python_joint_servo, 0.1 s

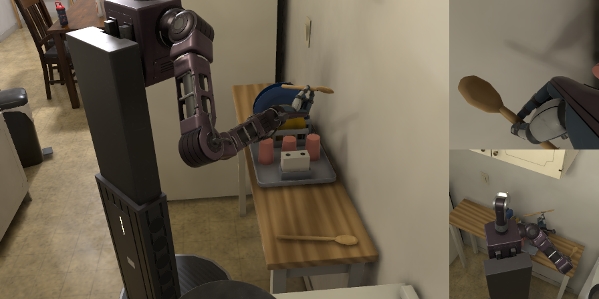R joints -42 36 8 124 86 28 111, 365 -341 338, 73 4 68, 66 -32 -68, 1, tips 13 30 105, 13 50 106, 6 38 54, -8 35 49, -18 35 44. Torso joints 902. Base. Camera -596 -1001 871, 57 62 -54, 72 -69 -4
arm.servo_j([-0.728, 0.620, 0.147, 2.161, 1.509, 0.493, 1.932])
arm.gripper.move(0.001)
arm.move_thumb(0.013, 0.030, 0.105)
arm.move_index(0.013, 0.050, 0.106)
arm.move_middle(0.006, 0.038, 0.054)
arm.move_ring(-0.008, 0.035, 0.049)
arm.move_little(-0.018, 0.035, 0.044)
torso.move(0.902)
base.move(0.000, 0.000, 0.000)

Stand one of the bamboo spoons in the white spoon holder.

arm.servo_j([-0.711, 0.584, 0.141, 2.137, 1.505, 0.479, 1.686])
arm.gripper.move(0.000)
arm.move_thumb(0.013, 0.039, 0.102)
arm.move_index(0.014, 0.041, 0.103)
arm.move_middle(0.005, 0.038, 0.054)
arm.move_little(-0.018, 0.034, 0.044)
